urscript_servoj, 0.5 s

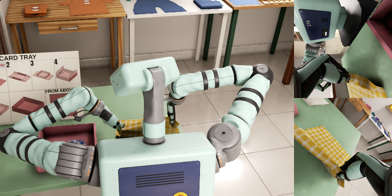R joints 118 72 -83 136 119 -98 123, 415 -133 110, -31 1 -95, 95 -6 -31, 0, tips 13 33 106, 19 40 105, 2 38 105. L joints 64 65 -33 128 135 -76 -66, 410 76 100, 37 -49 -79, 80 61 0, 0, tips 12 -33 105, 16 -41 105, 2 -39 106. Torso joints 125. Base. Camera -636 157 972, 81 -14 -57, -16 -99 3
servoj([2.0672, 1.2615, -1.4484, 2.3688, 2.0700, -1.7051, 2.1507]) # right
rq_move(255) # right
set_thumb([0.013, 0.033, 0.106]) # right
set_index([0.019, 0.040, 0.105]) # right
set_middle([0.002, 0.038, 0.105]) # right
servoj([1.1096, 1.1315, -0.5775, 2.2350, 2.3545, -1.3263, -1.1451]) # left
rq_move(255) # left
set_thumb([0.012, -0.033, 0.105]) # left
set_index([0.016, -0.041, 0.105]) # left
set_middle([0.002, -0.039, 0.106]) # left
set_torso([0.125])
set_base([0.000, 0.000, 0.0000])

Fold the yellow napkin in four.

servoj([2.0666, 1.2566, -1.4584, 2.3862, 2.0766, -1.7044, 2.1739]) # right
set_thumb([0.014, 0.049, 0.100]) # right
set_index([0.017, 0.031, 0.101]) # right
set_middle([0.004, 0.033, 0.102]) # right
servoj([1.0480, 1.1283, -0.5614, 2.2755, 2.3482, -1.3184, -1.2073]) # left
set_thumb([0.014, -0.048, 0.099]) # left
set_index([0.016, -0.033, 0.101]) # left
set_middle([0.004, -0.034, 0.103]) # left
